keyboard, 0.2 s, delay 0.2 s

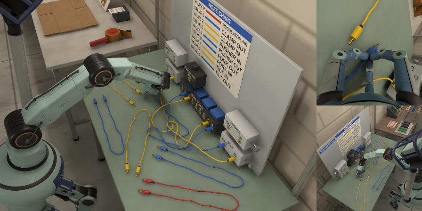R -58 1086 1256, -29 73 62, 64 -34 69, 6, tips 0 -11 132, 10 5 130, -9 6 132. Base. Camera 1105, 0 70 72, 100 0 0

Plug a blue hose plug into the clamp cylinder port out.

> d1 r7 w7 e3 x6 thumb 0 1 0
